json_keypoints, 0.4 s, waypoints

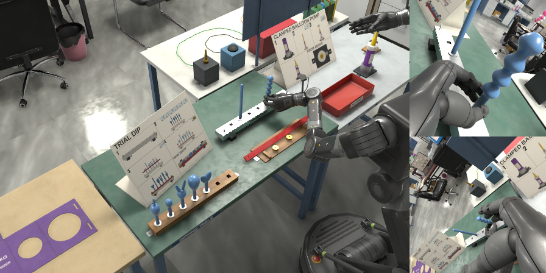R 431 -111 496, 5 98 -19, 92 -12 -38, 96, tips 15 -12 123, 21 106 124, 4 106 125, -13 107 122, -28 104 102. L 641 152 90, 90 12 -42, 13 -99 -1, 10, tips 16 -35 125, 23 -59 126, 5 -61 125, -10 -43 56, -22 -42 51. Base. Camera -556 1127 1376, 62 -32 -71, -48 -87 -3
{"right": {"points": [424.6, -229.0, 518.3, 377.8, -104.2, 517.7, 484.2, -118.4, 473.9], "thumb": [14.9, -12.0, 123.1], "index": [21.1, 105.6, 124.2], "middle": [3.9, 106.3, 125.3], "ring": [-12.6, 106.7, 121.6], "little": [-28.2, 104.4, 102.2]}, "left": {"points": [532.8, 137.6, 139.9, 642.8, 137.0, 89.7, 639.0, 167.1, 90.0], "thumb": [15.6, -34.8, 124.7], "index": [23.3, -59.5, 125.7], "middle": [5.1, -60.7, 124.9], "ring": [-10.3, -43.0, 55.9], "little": [-22.1, -42.4, 50.8]}, "base": [0.0, 0.0, 0.000]}

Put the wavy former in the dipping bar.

{"right": {"points": [424.1, -229.1, 518.5, 377.3, -104.3, 517.8, 483.9, -118.5, 474.1]}, "left": {"points": [476.5, 155.0, 144.0, 587.2, 149.4, 93.7, 582.0, 189.5, 94.1], "thumb": [15.1, -28.4, 124.6], "index": [23.3, -65.7, 125.7], "middle": [5.3, -67.1, 124.8], "ring": [-10.4, -43.1, 57.4], "little": [-22.0, -42.4, 52.2]}, "base": [-0.1, 0.0, 0.000]}
